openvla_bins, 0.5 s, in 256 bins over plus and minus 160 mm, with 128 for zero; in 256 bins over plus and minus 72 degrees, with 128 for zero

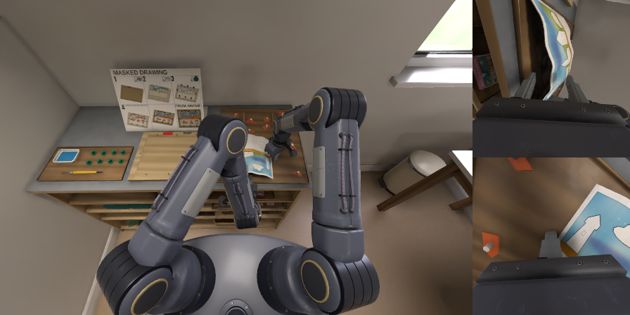R 182 2 907, 0 56 83, -83 46 -31, 0. L 37 70 807, 2 -56 83, 1 -83 -56, 58. Base. Head 0 56. Camera 770, 0 -56 -83

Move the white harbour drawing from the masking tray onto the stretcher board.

128 128 128 128 128 128 0 128 114 139 128 128 128 134 128 128 128 128 128
